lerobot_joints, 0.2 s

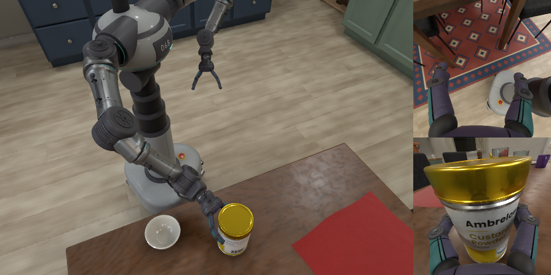R joints 80 54 55 69 -25 47 53, 499 -422 77, 91 -40 -13, -40 -91 0, 70, tips 0 -40 97, 8 41 97, -8 41 97. L joints 113 42 29 144 -11 28 -1, 236 55 71, 29 -68 -68, -94 -32 -8, 83, tips 0 50 96, 8 -49 97, -8 -49 97. Torso joints 259. Camera 560 -713 743, -26 60 -75, 93 38 -2
{"right_j1.pos": 79.8, "right_j2.pos": 53.7, "right_j3.pos": 55.4, "right_j4.pos": 68.8, "right_j5.pos": -25.3, "right_j6.pos": 47.3, "right_j7.pos": 53.1, "right_grip.pos": 84, "right_thumb_x.pos": 0.0, "right_thumb_y.pos": -40.0, "right_thumb_z.pos": 96.7, "right_index_x.pos": 7.6, "right_index_y.pos": 41.3, "right_index_z.pos": 97.0, "right_middle_x.pos": -7.6, "right_middle_y.pos": 41.2, "right_middle_z.pos": 97.0, "left_j1.pos": 112.8, "left_j2.pos": 42.1, "left_j3.pos": 29.0, "left_j4.pos": 143.9, "left_j5.pos": -10.8, "left_j6.pos": 27.5, "left_j7.pos": -0.8, "left_grip.pos": 100, "left_thumb_x.pos": 0.0, "left_thumb_y.pos": 50.0, "left_thumb_z.pos": 96.0, "left_index_x.pos": 7.6, "left_index_y.pos": -49.4, "left_index_z.pos": 96.7, "left_middle_x.pos": -7.6, "left_middle_y.pos": -49.4, "left_middle_z.pos": 96.7, "t1.pos": 259.0}

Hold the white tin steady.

{"right_j1.pos": 83.4, "right_j2.pos": 57.2, "right_j3.pos": 54.6, "right_j4.pos": 77.4, "right_j5.pos": -27.5, "right_j6.pos": 47.9, "right_j7.pos": 50.5, "right_grip.pos": 66, "right_thumb_x.pos": 0.0, "right_thumb_y.pos": 6.2, "right_thumb_z.pos": 84.0, "right_index_x.pos": 7.6, "right_index_y.pos": 0.7, "right_index_z.pos": 91.0, "right_middle_x.pos": -7.6, "right_middle_y.pos": 0.1, "right_middle_z.pos": 91.1, "left_j1.pos": 112.8, "left_j2.pos": 42.2, "left_j3.pos": 28.9, "left_j4.pos": 143.9, "left_j5.pos": -10.9, "left_j6.pos": 27.6, "left_j7.pos": -0.9, "left_grip.pos": 100, "left_thumb_x.pos": 0.0, "left_thumb_y.pos": 50.0, "left_thumb_z.pos": 96.0, "left_index_x.pos": 7.6, "left_index_y.pos": -49.4, "left_index_z.pos": 96.7, "left_middle_x.pos": -7.6, "left_middle_y.pos": -49.4, "left_middle_z.pos": 96.7, "t1.pos": 259.1}
